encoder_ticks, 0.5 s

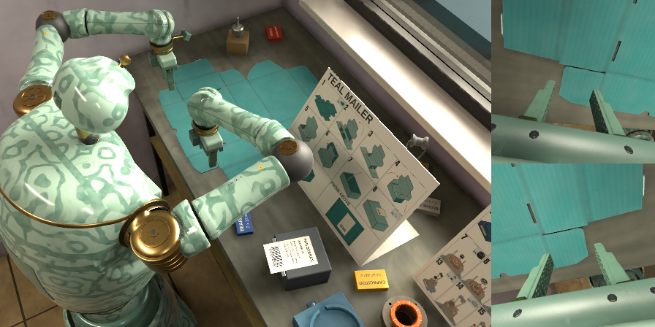R joints 113 16 -100 113 122 -90 141, 405 0 56, 1 7 -100, -31 -95 -7, 59. L joints 106 61 -95 102 127 -104 56, 507 315 50, -2 -7 -100, -31 -95 7, 50. Torso joints 234. Base. Camera -88 -685 1116, 41 44 -80, 73 -68 0
3337,2229,908,3337,3435,1025,3649,59,3255,2736,967,3212,3499,865,2684,50,234,0,0,2048

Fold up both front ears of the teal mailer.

3274,2223,871,3328,3346,1060,3642,50,3190,2732,967,3205,3427,932,2648,50,234,0,0,2048
